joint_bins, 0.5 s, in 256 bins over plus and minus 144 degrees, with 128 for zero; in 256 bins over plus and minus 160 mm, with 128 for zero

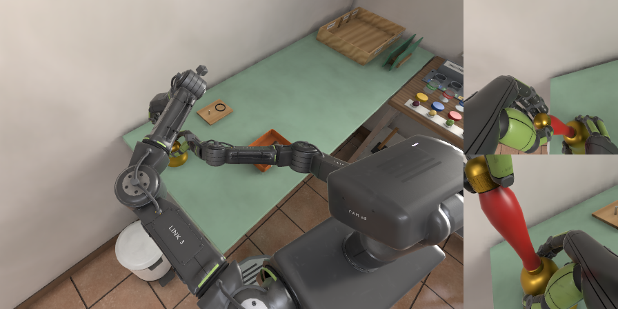R joints 60 1 -74 68 5 -53 129, 644 139 61, 40 69 -60, 87 -49 1, 55, tips 15 10 125, 24 78 126, 7 83 125, -10 42 56, -22 42 51. L joints 96 17 -83 68 54 -96 82, 643 134 214, 1 0 -100, -80 -60 -1, 19, tips 16 -31 124, 21 -64 125, 4 -65 126, -12 -59 122, -28 -61 109. Torso joints 415. Base. Camera 56 287 855, 47 -34 -82, -51 -86 7

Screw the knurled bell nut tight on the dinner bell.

128 128 128 127 128 129 128 107 128 128 128 128 128 128 128 128 128 128 128 128 128 128 128 123 139 135 132 145 150 75 7 128 126 127 127 129 128 129 129 128 128 128 128 128 128 128 132 128 128 128
